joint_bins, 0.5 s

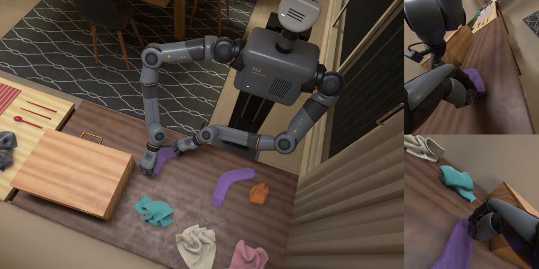R joints 42 79 -98 90 -27 -21 132, 527 -390 834, 11 -1 -99, 99 -7 11, 0, tips 17 47 120, 25 59 125, 6 57 124, -13 52 121. L joints 45 -1 -95 74 4 -40 62, 364 -290 835, 7 -11 -99, -52 84 -14, 0, tips 17 -46 120, 25 -58 125, 6 -57 124, -13 -53 121. Torso joints 772. Base. Camera 861 -95 2074, -45 -9 -89, -34 94 8

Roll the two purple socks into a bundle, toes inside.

160 147 105 175 170 105 94 0 128 128 128 128 128 128 128 128 128 128 128 128 139 161 134 186 138 103 125 1 128 128 128 128 128 128 128 128 128 128 129 128 129 128 128 128
